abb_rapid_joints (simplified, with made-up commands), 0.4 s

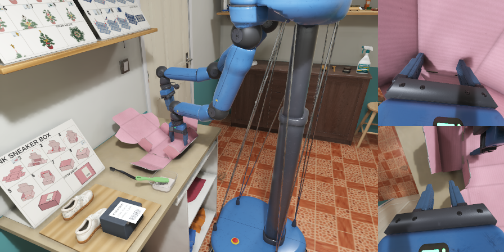R joints -11 39 54 3 -105 13, 597 -107 161, -21 0 -98, 2 100 0, 38. L joints -23 14 68 3 -81 -72, 482 35 16, 0 -6 -100, 100 -8 0, 81. Torso joints 795. Base. Camera -153 1226 807, 38 -80 -46, -91 -41 -3
T_ROB_R: MoveAbsJ [-10.8,38.8,54.2,2.6,-105.1,12.5], v10, fine, tool0;
T_ROB_R: g_MoveTo 38.3;
T_ROB_L: MoveAbsJ [-22.7,14.5,68.0,3.1,-81.4,-72.1], v10, fine, tool0;
T_ROB_L: g_MoveTo 81.0;
Set_torso [795.5];
Set_base [0.0,0.0,0.0];

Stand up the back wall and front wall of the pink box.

T_ROB_R: MoveAbsJ [-10.9,38.9,54.0,2.5,-104.8,12.5], v10, fine, tool0;
T_ROB_L: MoveAbsJ [-29.0,16.3,64.7,3.4,-79.1,-63.8], v150, fine, tool0;
T_ROB_L: g_MoveTo 81.1;
